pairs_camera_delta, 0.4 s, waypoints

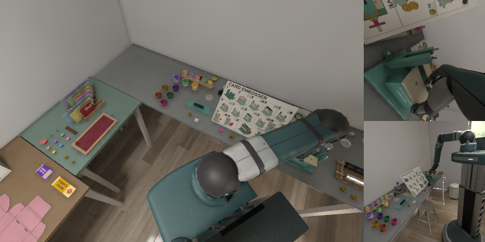R 695 195 967, 45 68 58, 56 -72 41, 35, tips 15 11 125, 15 78 126, 6 44 65. Base. Head -28 58. Camera 1873, 0 -53 -85

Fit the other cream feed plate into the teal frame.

position x=+0 y=+2 z=+3 rotation rx=+0.1 ry=-0.1 rz=+0.0 grip=-14 thumb thumb_x=-1 thumb_y=+3 thumb_z=+0 index index_x=+0 index_y=-4 index_z=+0 middle middle_x=+0 middle_y=+0 middle_z=+0 | base forward=+0 left=+0 turn_left=+0.0
